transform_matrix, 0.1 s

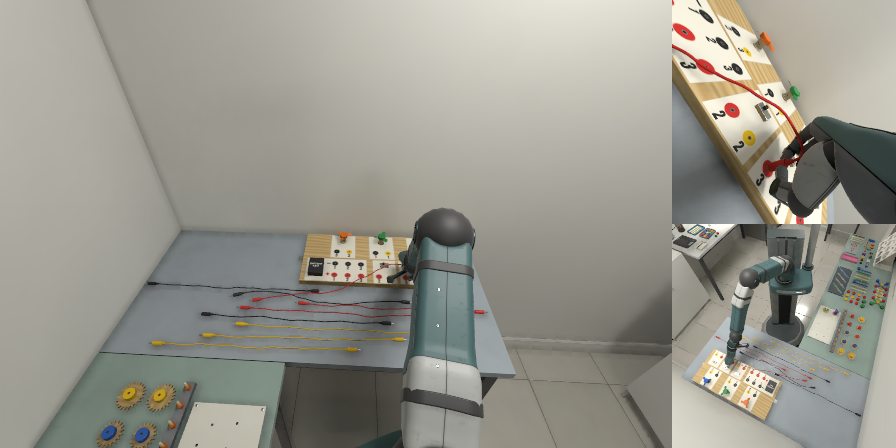R 612 -369 38, -1 -27 -96, 96 -28 7, 0, tips 17 35 106, 19 56 108, 7 45 63. Base. Camera 17 143 873, 72 -29 -63, -37 -93 0
matrix: 0.287 0.958 -0.011 0.612 0.923 -0.280 -0.266 -0.369 -0.258 0.066 -0.964 0.038; gripper: 0.000; thumb: 0.017 0.035 0.106; index: 0.019 0.056 0.108; middle: 0.007 0.045 0.063
base: 0.000 0.000 0.000

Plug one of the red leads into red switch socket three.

matrix: 0.285 0.958 -0.015 0.612 0.923 -0.279 -0.264 -0.369 -0.257 0.062 -0.964 0.023; thumb: 0.021 0.062 0.086; index: 0.025 0.031 0.087
base: 0.000 0.000 -0.001
